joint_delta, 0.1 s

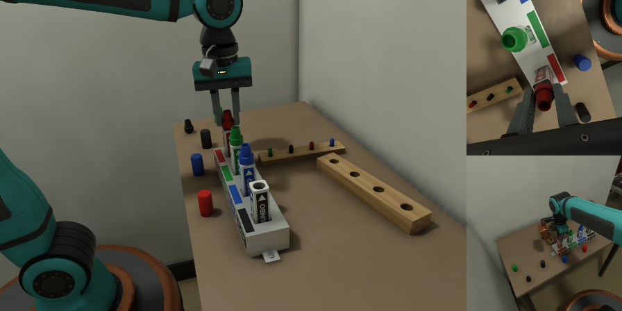R joints 9 -16 120 0 76 -76, 478 -62 129, 0 0 -100, -92 38 0, 26. Camera 266 -667 402, 29 82 -49, 92 -38 -9

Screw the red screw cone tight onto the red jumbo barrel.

R497501500495501859497
